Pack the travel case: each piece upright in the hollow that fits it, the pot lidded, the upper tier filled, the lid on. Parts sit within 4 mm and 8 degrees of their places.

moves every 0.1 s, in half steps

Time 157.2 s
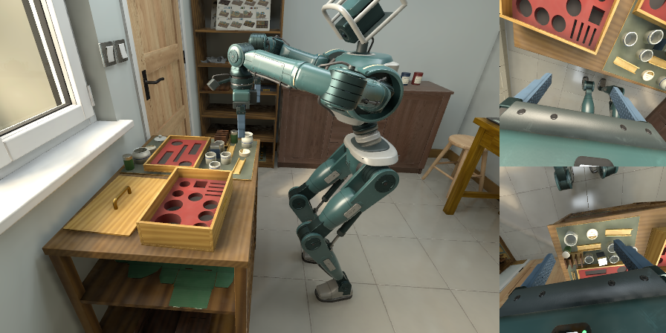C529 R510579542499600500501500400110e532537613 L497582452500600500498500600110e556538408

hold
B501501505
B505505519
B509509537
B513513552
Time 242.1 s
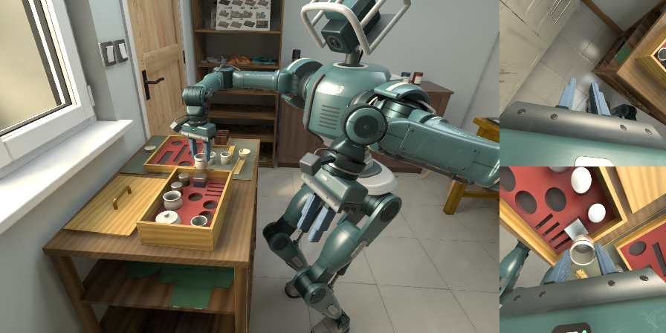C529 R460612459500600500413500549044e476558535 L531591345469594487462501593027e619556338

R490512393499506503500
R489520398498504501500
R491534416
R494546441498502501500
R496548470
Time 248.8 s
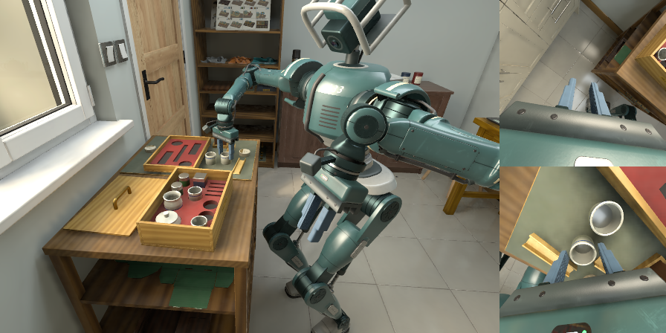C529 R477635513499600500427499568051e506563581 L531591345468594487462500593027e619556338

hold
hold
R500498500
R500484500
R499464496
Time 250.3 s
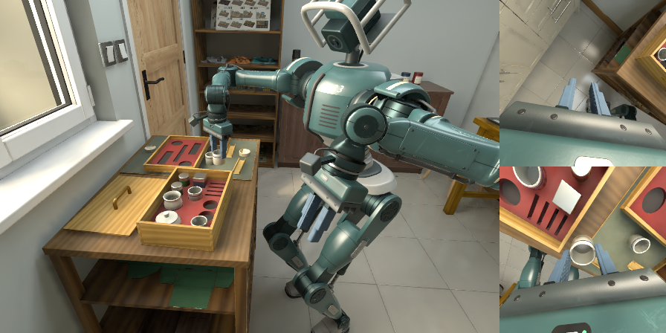C529 R474613470499600500434499576045e480559547 L531590345469594487462500593027e619556339

R494494398498508501500
R494496398498508501500
R494500398498508501500
R494506400498508501500
R492514401500506500500
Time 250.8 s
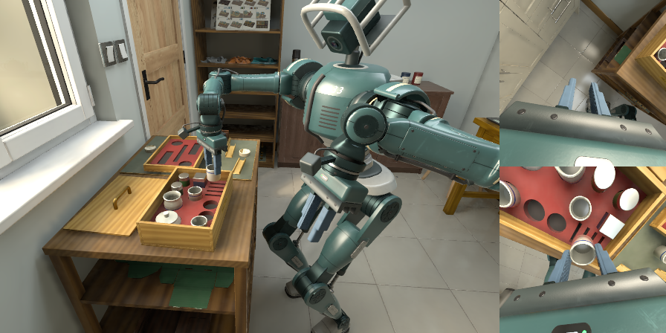C529 R473613442499600500441500580045e475559520 L530590345468594487462501593027e619557338

R494524405500506500500
R496534423
R496540446
R496542472
R497536491
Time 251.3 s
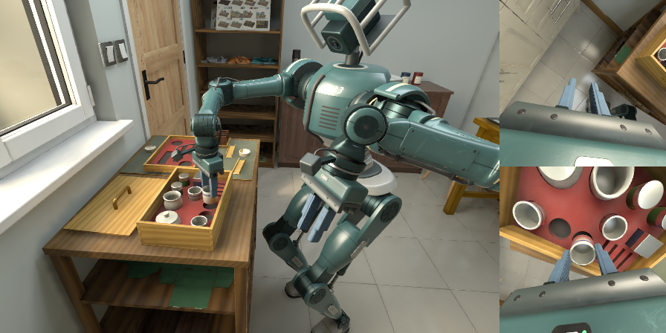C529 R472623426500600500442500582044e477564501 L531591345468594487462500593027e619557338

R500522500
hold
hold
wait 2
R500504500
R500506500
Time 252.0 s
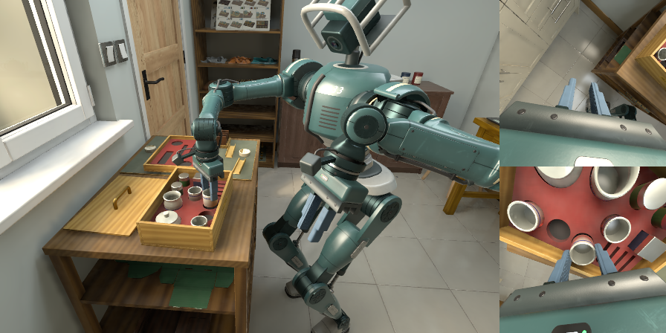C529 R472625426499600500442500582044e477565501 L531591345468594487462500593027e619557338

R500508500
R500510500
R500510500
R500510500
R500508500
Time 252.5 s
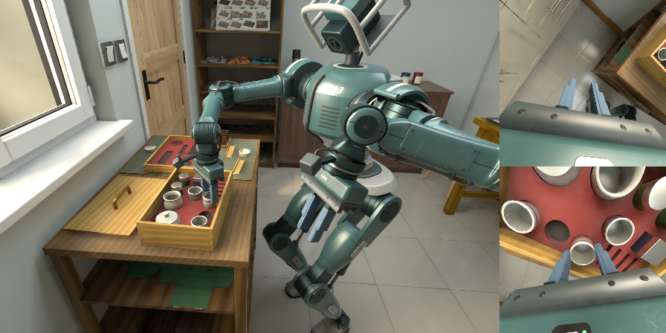C529 R472628426499600500442500582044e477567501 L531591345468594487462500593027e619557338

R500508500
R500508500
R500510500
R500510500
R500506500
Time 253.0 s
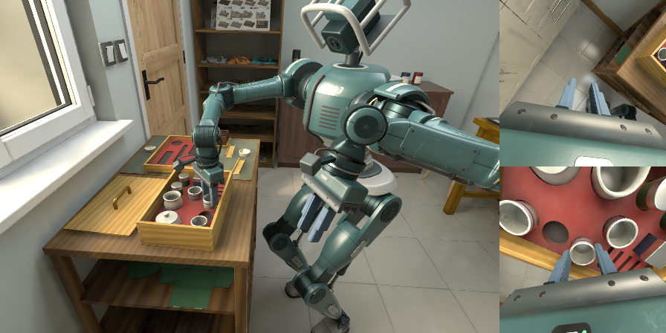C529 R472630426499600500442500582044e477568501 L531590345468594487462500593027e619557338

hold
R500504500
hold
R500500500
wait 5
R500500500500500500510
R500500500498500501506
hold
hold
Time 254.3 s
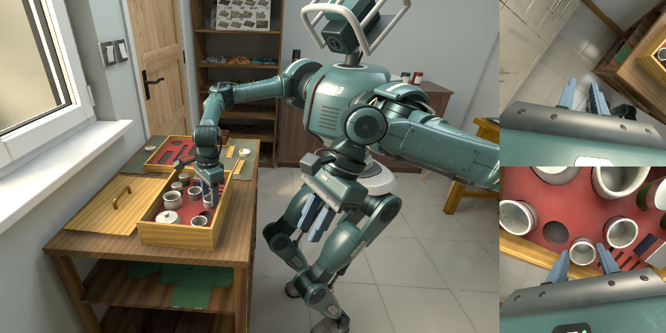C529 R472630426499600499442500582050e477568501 L531591345468594487462500593027e619557338

R500496500
R500478500
R501460502
R500454511
R497460527
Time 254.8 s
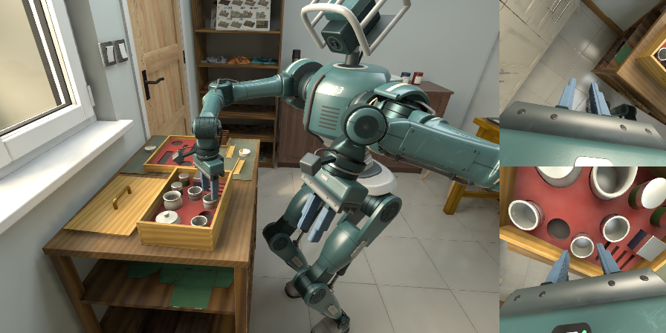C529 R472623427499600499442500582050e476565503 L531591345468594487462500593027e619557338

R490470556
R489480582502500499503
R487490600
R487494607500500500503
R486498609
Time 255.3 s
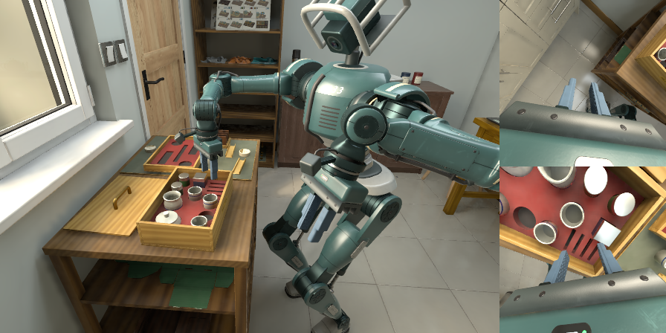C529 R469618449499600499442500582054e475562525 L531591345468594487462500593027e619557338

R486500609
R485504607
R485506607
R487508608
R487510608
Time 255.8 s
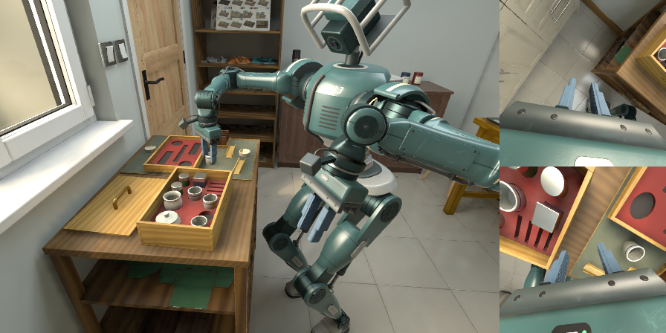C529 R465619480498600499442500582054e483562553 L531591345468594487462500593027e619557338

R485512607
R486514605502500499500
R487520600
R489524589
R492524562
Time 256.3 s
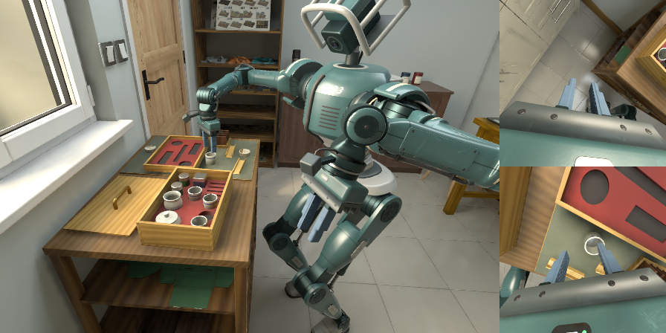C529 R461623508499600500442500582054e498562574 L531591345468594487462500593027e619557338

R496522536
R497514516
hold
hold
hold
hold
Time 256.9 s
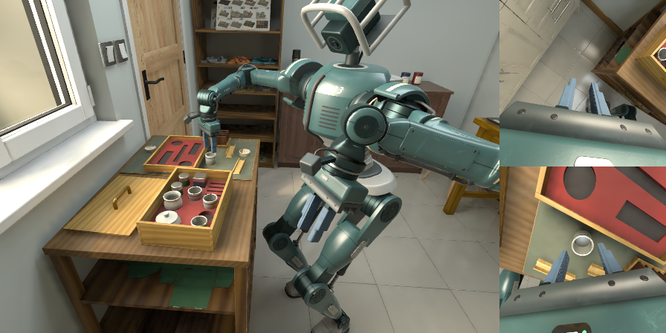C529 R461627512499600500442499582054e500563576 L531591345468594487462500593027e619557338

R500518500e497496499
R500536500
R500538500
R502532499
R500518500
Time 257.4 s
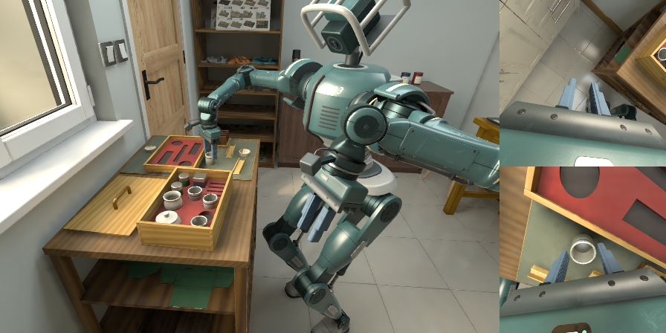C529 R461635512499600500442499582054e499564575 L531591345468594487462500593027e619557338

hold
hold
R500500500500502500482
hold
hold
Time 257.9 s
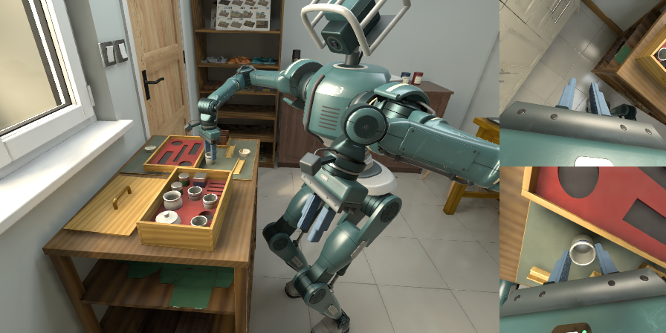C529 R461635512499600500443499582045e499564575 L531591345468594487462500593027e619557338

hold
R500496500
R499480498
R500460494
R503446471
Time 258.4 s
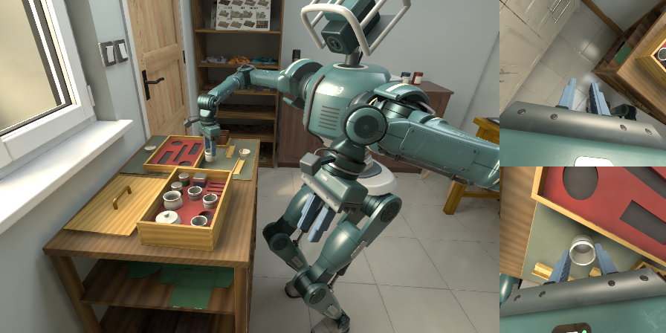C529 R461629511499600500443499582044e500563575 L531590345468594487462500593027e619557338

R505440447
R507444423
R508454410
R510462401
R511468399e448486419 Le502500499
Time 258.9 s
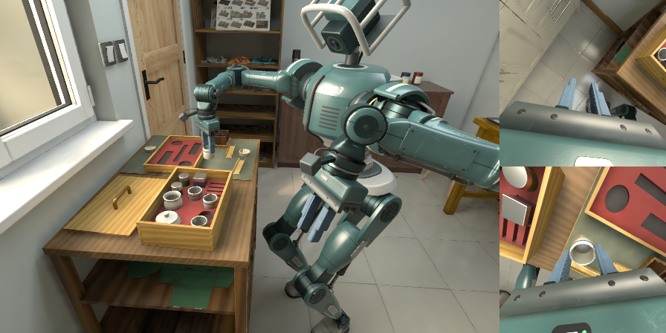C529 R463616488499600500443499582044e488561562 L531591345469594487462500593027e619557338

R510476397
R509478395
R509482395
R509486395
R509490395
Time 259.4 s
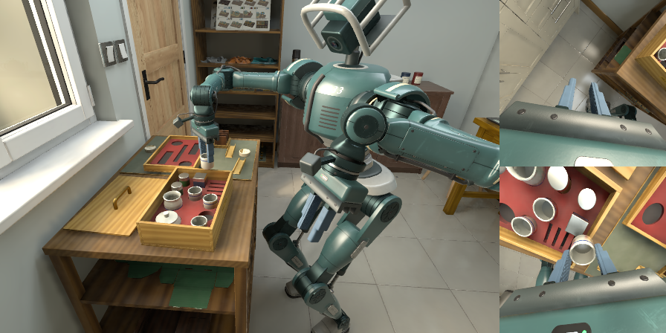C529 R466611459499600500443499582044e477559536 L531591345469594487462501593027e619557338

R511492394
R511494392
R509498393498498501500
R509504393
R509510395
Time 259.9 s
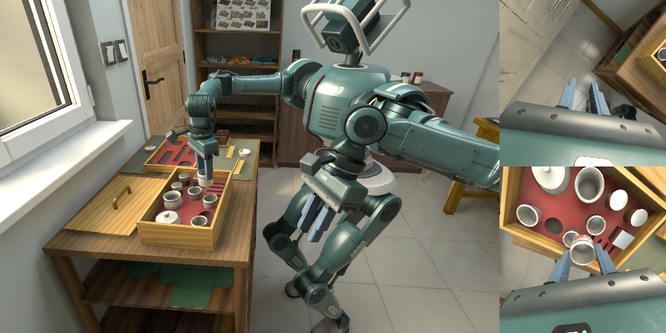C529 R469610429500600500442500582044e475559507 L531591345469594487462501593027e619557338

R510520401
R507530413
R505542441
R501548468
R500548487
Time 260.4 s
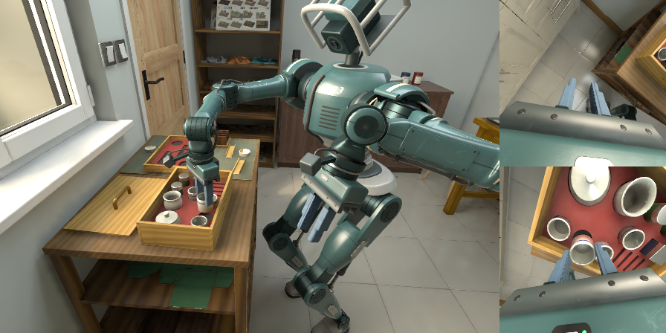C529 R470620412499600500442500582044e481563487 L531591345469594487462500593027e619557338

R499540498
R499522503
R498506501
hold
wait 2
R500502500
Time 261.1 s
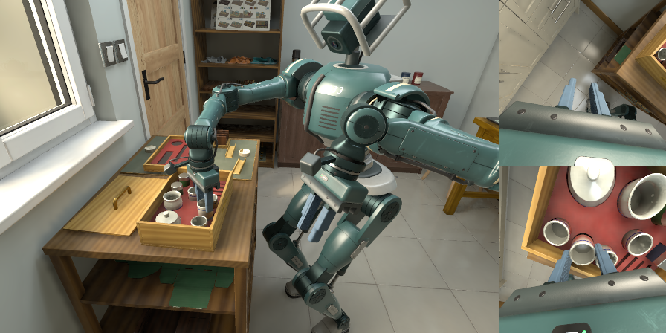C529 R470625412499600500442500582044e482566486 L531591345468594487462500593027e619557338

R500506500
R500508500
R500508500
R500508500
R500510500
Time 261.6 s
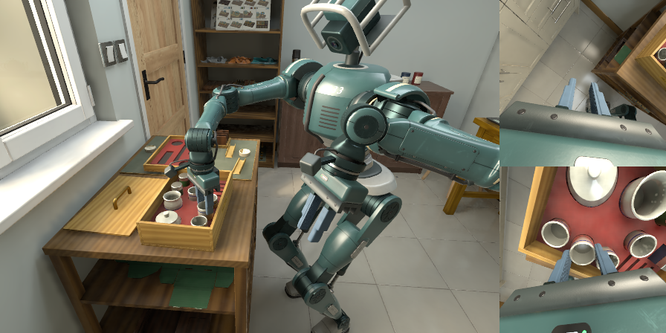C529 R470627412499600500442500582044e482567486 L531591345468594487462500593027e619557338

R500510500
R500508500
R500508500
R500508500
R500510500
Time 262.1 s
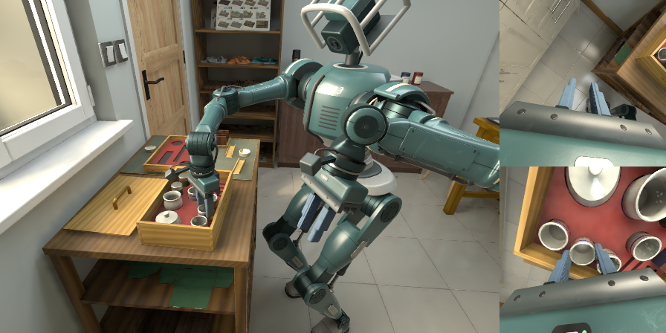C529 R470629412499600500442500582044e482568486 L531591345468594487462500593027e619557338

R500508500
R500506500
R500500500
hold
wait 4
R500500500500500500510
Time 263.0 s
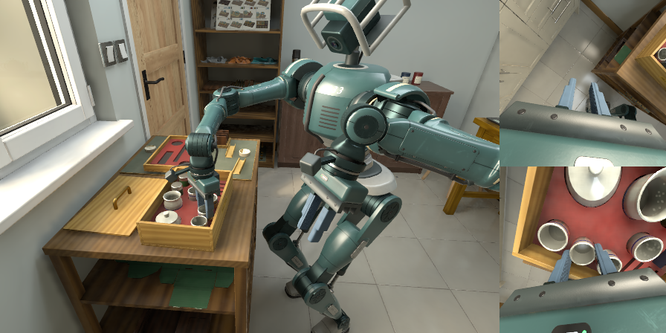C529 R470630412499600500442500582045e482568486 L531591345468594487462500593027e619557338

R500500500500500500506
hold
hold
R500494500
R500476500
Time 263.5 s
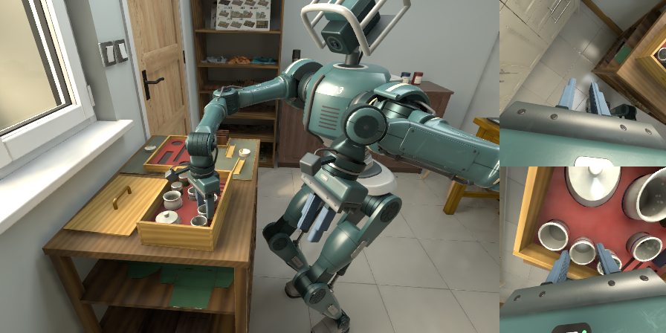C529 R470629412499600500442500582050e482568486 L531591345468594487462500593027e619557338

R501462504
R500458511
R499464526500502500497
R500472553
R499480581500504500496
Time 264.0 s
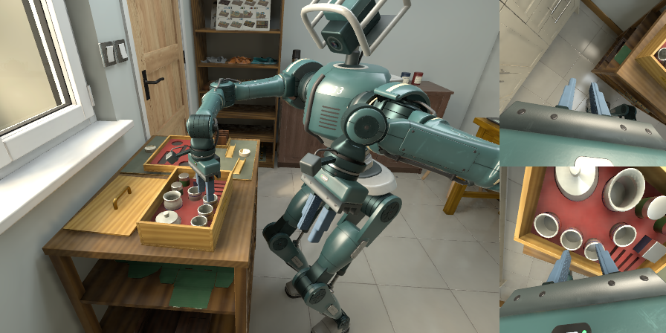C529 R470619421499600499443500582044e479563493 L531591345468594487462500593027e619557338

R499486598502508499500
R499490604501510497494
R499492606499512498500
R498494607500516500495
R498496607502518499500
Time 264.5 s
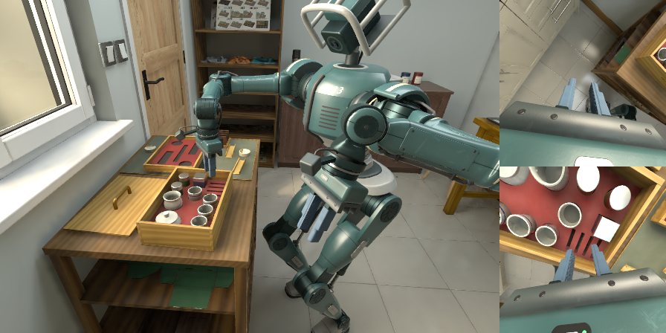C529 R470617449499600499454500589032e475562522 L531591345468594487462500593027e619557338

R499496606502516499494
R500498608502516499500
R498498607502518499495
R498498607501518497500
R499500606501518497495
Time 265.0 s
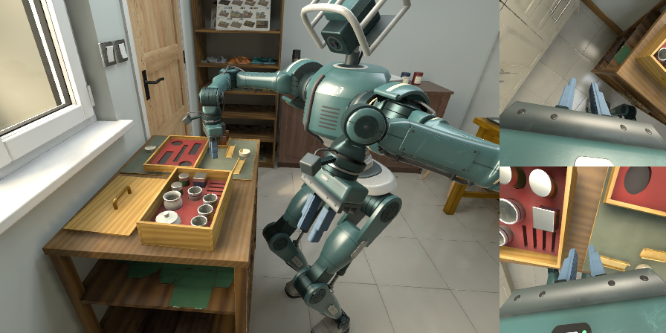C529 R469616479499600499469500595017e482562550 L531591345468594487462500593027e619557338

R499500606502516499500
R499500606502516499500
R498502607500518500500
R497502605500518500500
R499502604502516499500
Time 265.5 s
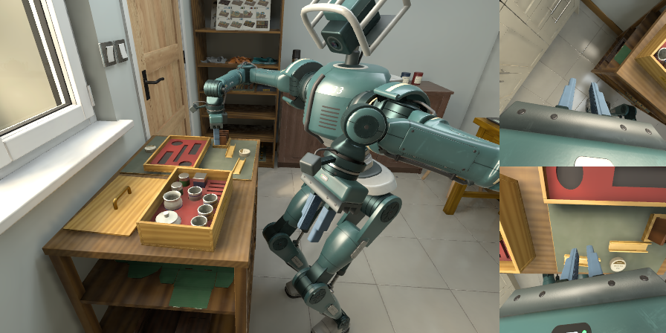C529 R469616508499600500485500599016e499561575 L531591345468594487462500593027e619557338

R499502604502516499500
R499504604500518500500
R497504605500518500500
R498504607502516499500
R499506606502516499500
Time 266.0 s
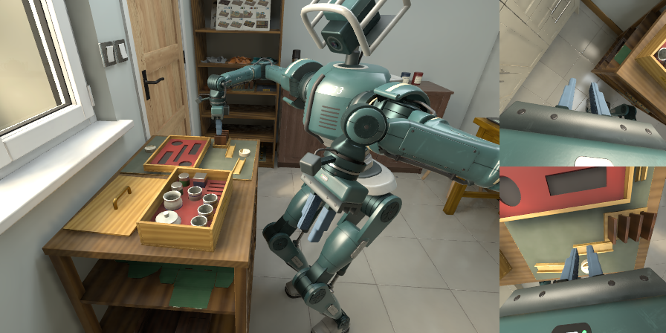C529 R469617538499600500501500600016e521559589 L531591345468594487462500593027e619557338

R499508604500514500500e567494527
R498512603500510500500e561500523
R496514597501508502500
R498516585
R501518561502502499500
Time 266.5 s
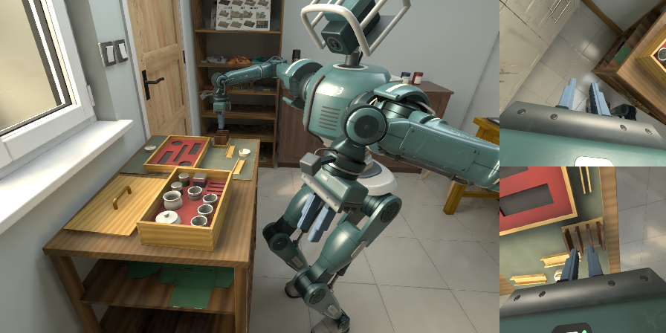C529 R469621564499600500509500600016e537557595 L531590345468594487462500593027e619557338

R499516534
R499510515
R499502504
hold
hold
R499512498
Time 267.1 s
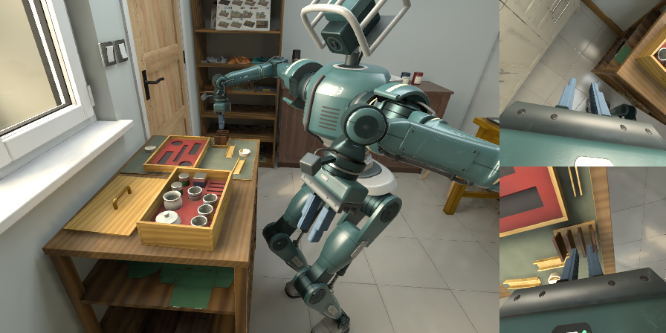C529 R469623567499600501509499600016e538557595 L531591345468594487462500593027e619557338

R499524498
R499534498
R500540500
R500534500
R502522499
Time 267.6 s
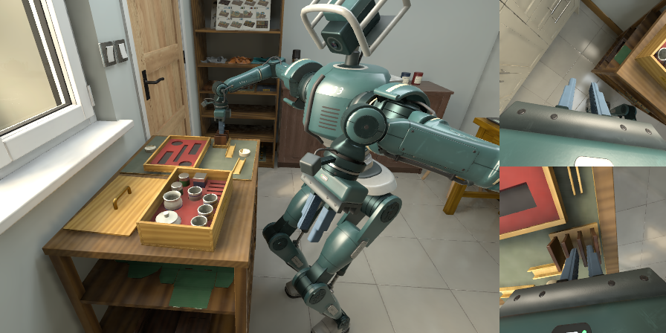C529 R468631566499600501509499600016e536557594 L531591345468594487462500593027e619557338

R502512499
R500504500498498501500
hold
R500498500500500500484
hold
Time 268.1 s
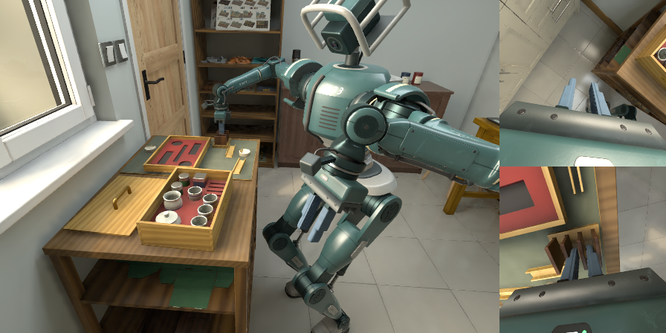C529 R469633566499600500508500600011e536557594 L531591345468594487462500593027e619557338

R500500500
hold
R500498500
R500480500
R500458500
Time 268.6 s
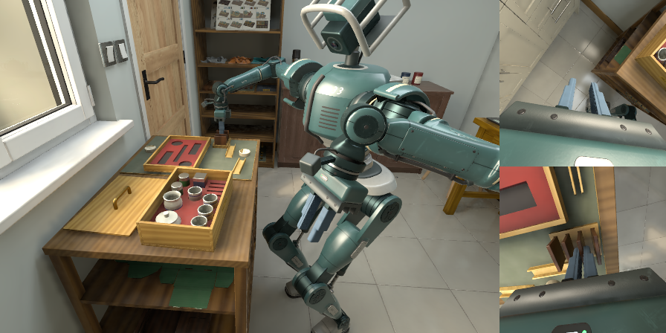C529 R469630566499600500508500600006e536557594 L530591345468594487462500593027e619557338

R500438500e512506504
R499430496
R500438483
R503454465
R503466437
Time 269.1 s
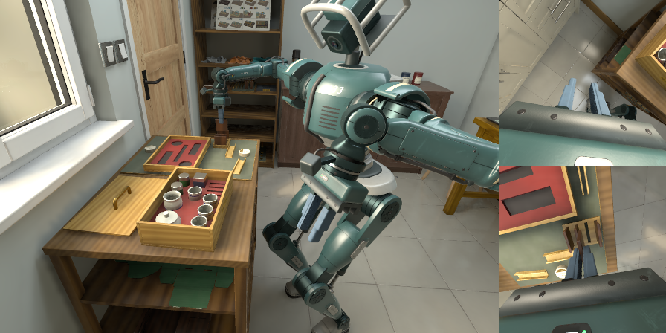C529 R469614561499600500508500600006e537557595 L531591345468594487462500593027e619557338

R503472414
R505478401
R505484394500502500500
R505488394
R505490394
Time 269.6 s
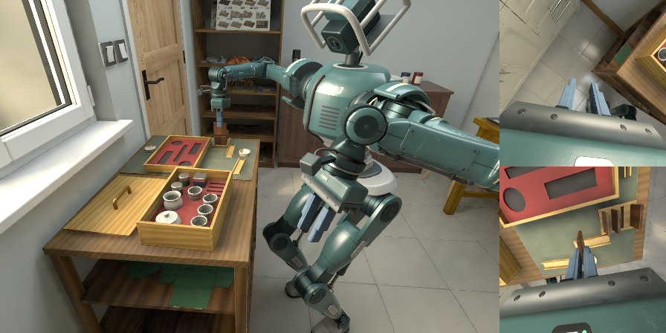C529 R470609533499600500509500600006e522558590 L531591345469594487462500593027e619557338

R507492394
R507494394
R505496394499502498500e419498444 Le498500501
R505496394
R505496394
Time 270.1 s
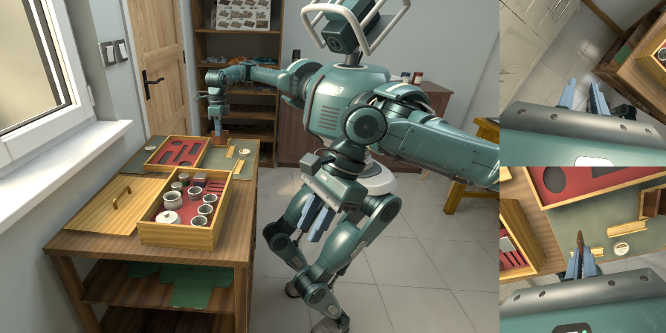C529 R472607503500600500510500599006e499559575 L531591345469594487462501593027e619557338

R507500394498502501500
R505500394
R505502394
R505504394
R505506394500502500500e454496402
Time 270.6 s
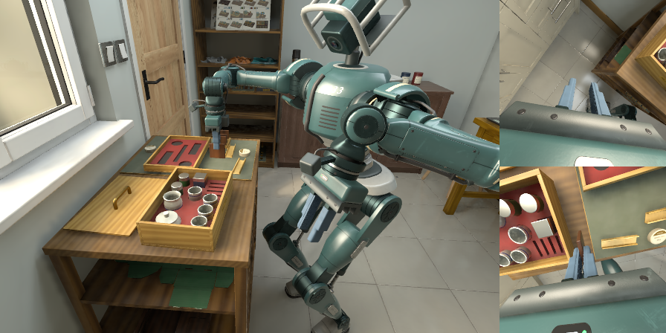C529 R473608474500600500511500599006e482560551 L531591345469594487462501593027e619557338

R506508396
R505512401
R505518418
R504524439
R501536468
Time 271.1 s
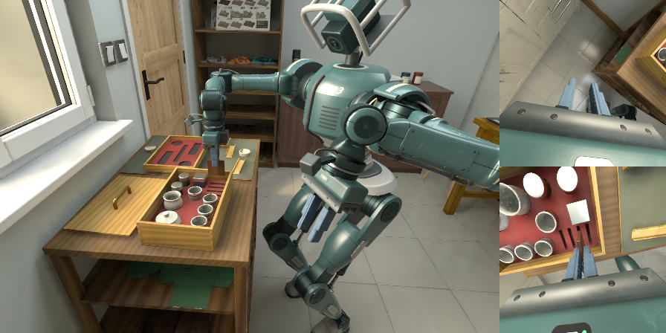C529 R474613451500600500512500599006e475561527 L531591345468594487462500593027e619557338

R500548489
R499546498498500501500
R500538500
R501522502
hold
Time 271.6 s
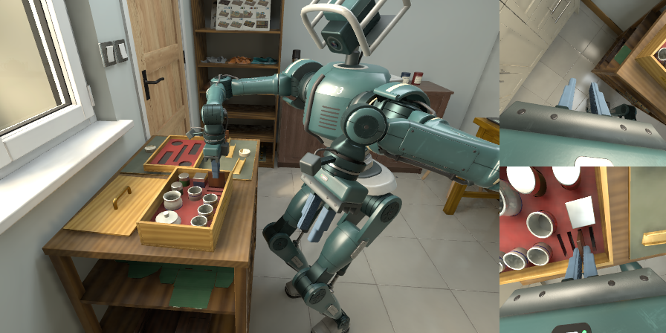C529 R474623451499600500512500599006e475566526 L531591345468594487462500593027e619557338

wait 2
R499500498
R499502498
R500506500
R500508500
R500510500
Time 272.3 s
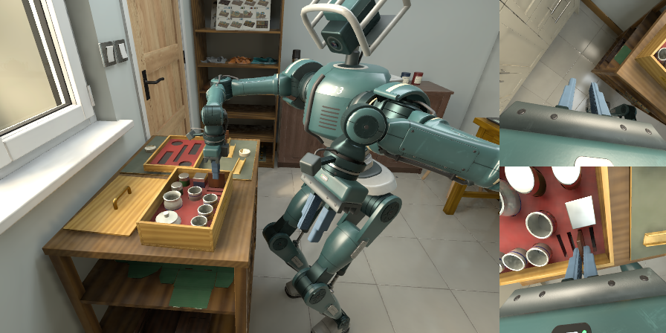C529 R474624451499600500512501599006e475566526 L531591345468594487462500593027e619557338

R500510500
R500510500
R500510500
R500510500
R500510500
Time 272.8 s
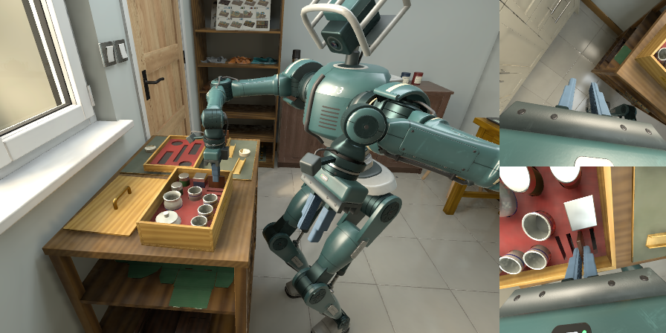C529 R474626451499600500512500599006e475568526 L531591345468594487462500593027e619557338

R500510500
R500510500
R500510500
R500510500
R500508500
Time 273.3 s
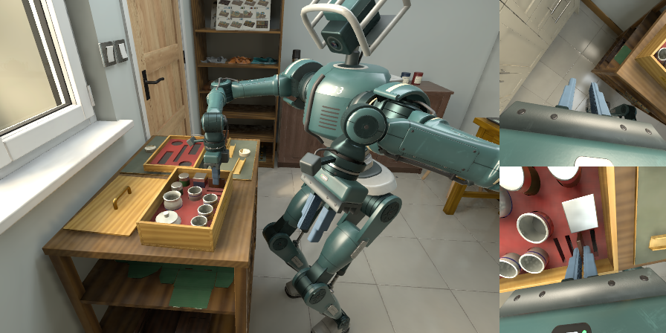C529 R474629451499600500512501599006e476569526 L531591345468594487462500593027e619557338

hold
R500500500
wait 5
R500500500500500500510
R500500500500500500505
hold
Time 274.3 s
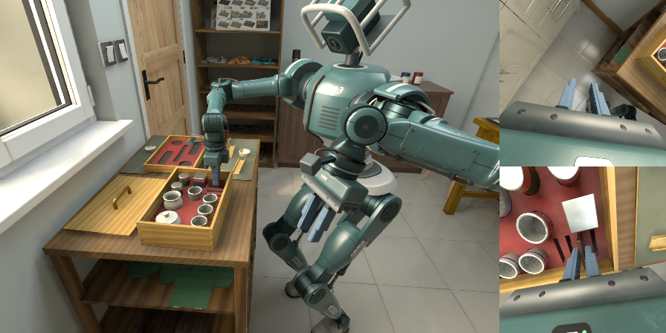C529 R474629451499600500512500599011e476569526 L531591345468594487462500593027e619557338

hold
R500490500
R500470500
R499460509
R497462527
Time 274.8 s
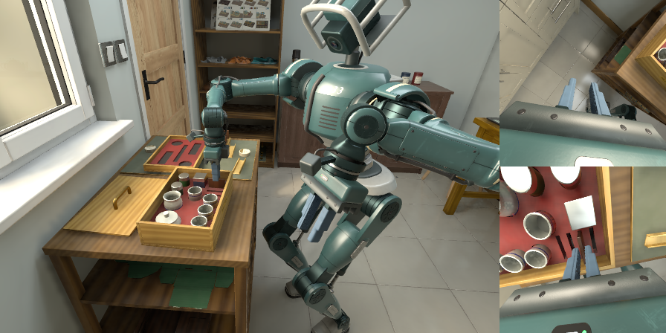C529 R474624451499600499512501599011e475567527 L531591345468594487462500593027e619557338

R495470553
R495476580
R495482599500500500503
R493488606
R492492609502498499500
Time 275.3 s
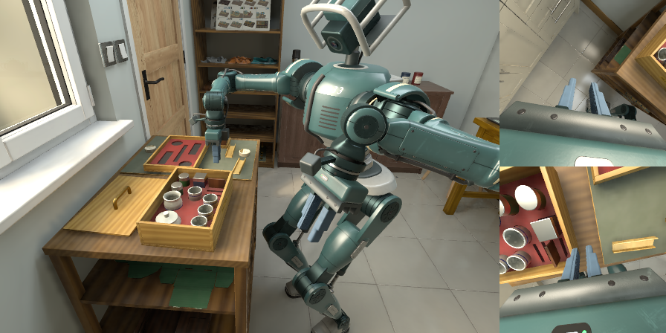C529 R473618474499600499512501599014e481564549 L531591345468594487462500593027e619557338

R492494609
R494496608
R494496608
R492498609500498500500
R492500609
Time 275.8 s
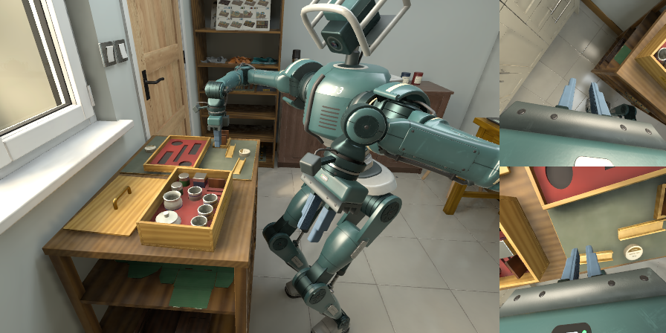C529 R471616504499600499511501599014e498562574 L531591345468594487462500593027e619557338

R492502609
R492504609
R492506609
R492506609502498499500
R492510605
